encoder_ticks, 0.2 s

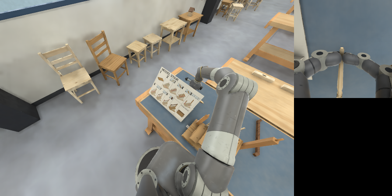R joints -11 62 14 69 -32 60 22, 709 226 50, 1 0 -100, 99 -16 1, 0, tips 0 -15 158, 30 100 173, 0 9 160, -30 109 170. Torso joints 871. Base. Camera -5 200 866, 42 33 -84, 62 -78 0
1922,2754,2211,2828,1680,2725,2294,0,0,-15,158,30,100,173,0,9,160,-30,109,170,871,0,0,2048

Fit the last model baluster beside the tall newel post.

1922,2754,2211,2825,1679,2733,2290,0,0,-12,156,30,100,173,0,5,157,-30,110,169,871,0,0,2048
